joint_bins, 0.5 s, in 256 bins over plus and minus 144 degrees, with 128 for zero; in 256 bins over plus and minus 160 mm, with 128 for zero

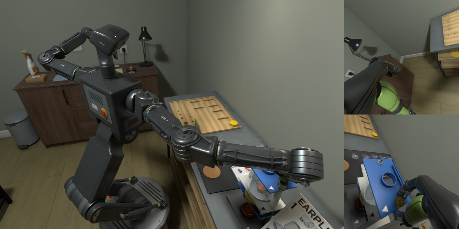R joints 79 112 -69 40 122 -91 -72, 118 -772 274, 1 3 -100, 100 8 1, 32, tips 15 24 124, 23 71 125, 6 70 125, -10 40 66, -21 39 60. L joints 62 115 -35 112 109 -75 7, 312 482 386, 0 0 -100, -100 0 0, 96, tips 15 12 123, 21 -106 124, 4 -106 125, -13 -107 122, -28 -104 102. Torso joints 395. Base. Camera -415 -793 815, 61 57 -55, 67 -74 -3

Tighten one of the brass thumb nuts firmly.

125 138 123 148 127 146 154 44 128 131 128 128 124 128 128 124 128 128 128 128 128 128 128 128 128 129 128 128 128 128 255 128 128 128 128 128 128 128 128 128 128 128 128 128 128 128 126 128 128 128
